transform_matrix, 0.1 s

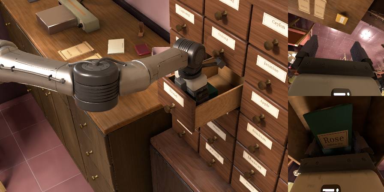R 512 -573 285, 10 -2 -99, -17 -99 0, 86. L 621 24 517, 0 0 -100, 0 -100 0, 94. Base. Camera -182 -1203 1079, 48 60 -64, 75 -66 -6
right matrix: 0.981 -0.168 0.100 0.512 -0.167 -0.986 -0.020 -0.573 0.102 0.002 -0.995 0.285; gripper: 0.086
left matrix: 1.000 0.000 -0.001 0.621 0.000 -1.000 0.000 0.024 -0.001 0.000 -1.000 0.517; gripper: 0.094
base: 0.000 0.000 0.000

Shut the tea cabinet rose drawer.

right matrix: 0.980 -0.169 0.102 0.512 -0.168 -0.986 -0.020 -0.573 0.104 0.003 -0.995 0.285
